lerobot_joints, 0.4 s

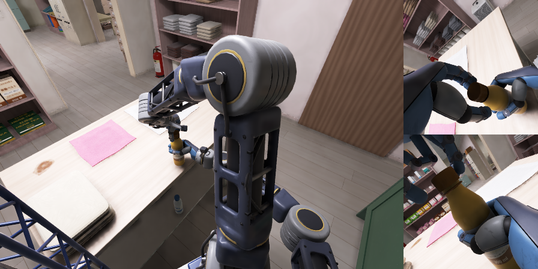R joints -44 104 90 63 -5 19 -11, 213 601 817, -96 27 -6, 27 96 0, 9, tips 13 31 100, 16 56 103, 4 50 101, -10 55 101. L joints 54 20 -49 119 72 43 -100, 235 595 899, 0 0 -100, -60 -80 0, 42, tips 12 -12 105, 20 -67 105, 5 -67 105, -9 -34 56. Torso joints 401. Camera 98 75 1397, 32 65 -69, 90 -44 0
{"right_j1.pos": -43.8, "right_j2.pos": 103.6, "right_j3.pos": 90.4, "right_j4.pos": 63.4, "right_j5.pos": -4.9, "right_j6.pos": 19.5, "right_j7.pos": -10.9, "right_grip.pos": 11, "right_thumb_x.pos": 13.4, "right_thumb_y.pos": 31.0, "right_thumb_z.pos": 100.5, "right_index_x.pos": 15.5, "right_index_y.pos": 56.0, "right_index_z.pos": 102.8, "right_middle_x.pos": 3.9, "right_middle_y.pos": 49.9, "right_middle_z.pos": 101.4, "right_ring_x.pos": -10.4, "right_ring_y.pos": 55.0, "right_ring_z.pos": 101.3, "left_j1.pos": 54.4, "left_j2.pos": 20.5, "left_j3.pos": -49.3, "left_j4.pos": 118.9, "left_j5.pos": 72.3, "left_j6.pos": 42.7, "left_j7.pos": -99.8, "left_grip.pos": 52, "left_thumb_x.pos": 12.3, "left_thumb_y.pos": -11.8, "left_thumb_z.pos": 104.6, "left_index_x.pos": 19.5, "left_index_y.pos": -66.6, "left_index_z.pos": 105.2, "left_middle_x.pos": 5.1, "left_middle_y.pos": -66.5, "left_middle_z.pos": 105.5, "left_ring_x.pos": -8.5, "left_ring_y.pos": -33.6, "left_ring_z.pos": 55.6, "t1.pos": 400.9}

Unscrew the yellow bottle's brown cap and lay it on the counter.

{"right_j1.pos": -43.8, "right_j2.pos": 103.6, "right_j3.pos": 90.3, "right_j4.pos": 63.4, "right_j5.pos": -4.9, "right_j6.pos": 19.5, "right_j7.pos": -10.9, "right_grip.pos": 0, "right_thumb_x.pos": 17.5, "right_thumb_y.pos": 59.5, "right_thumb_z.pos": 86.0, "right_index_x.pos": 16.5, "right_index_y.pos": 33.6, "right_index_z.pos": 95.2, "right_middle_x.pos": 3.7, "right_middle_y.pos": 46.6, "right_middle_z.pos": 100.5, "right_ring_x.pos": -9.7, "right_ring_y.pos": 46.2, "right_ring_z.pos": 98.7, "left_j1.pos": 53.8, "left_j2.pos": 20.6, "left_j3.pos": -49.4, "left_j4.pos": 118.7, "left_j5.pos": 72.2, "left_j6.pos": 42.0, "left_j7.pos": -98.5, "left_grip.pos": 40, "left_thumb_x.pos": 12.3, "left_thumb_y.pos": -20.5, "left_thumb_z.pos": 104.7, "left_index_x.pos": 19.5, "left_index_y.pos": -66.3, "left_index_z.pos": 105.3, "left_middle_x.pos": 5.0, "left_middle_y.pos": -64.9, "left_middle_z.pos": 105.7, "left_ring_x.pos": -8.5, "left_ring_y.pos": -33.6, "left_ring_z.pos": 55.7, "t1.pos": 400.8}
